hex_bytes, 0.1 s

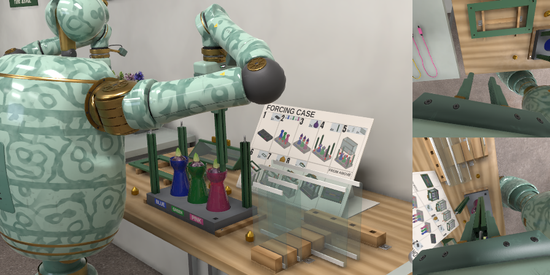R 20 255 1323, 2 100 7, -78 5 -63, 20. L -372 283 1843, 0 100 0, 36 0 -93, 34. Base. Camera 600, -1 24 97, 100 5 0

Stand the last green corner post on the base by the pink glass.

7D684192A800800800FFF800800800800800800B12800800800
